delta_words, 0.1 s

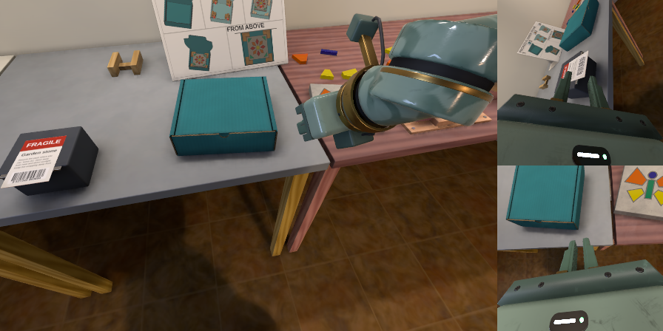R 102 262 289, -22 78 58, 94 0 35, 13. L -445 308 187, 70 29 66, 12 85 -51, 32. Base. Head 0 52. Camera 408, 0 79 61, 100 0 0

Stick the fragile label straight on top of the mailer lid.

R right 0 L right 14 down 12 away 15 cw 1 B500500500
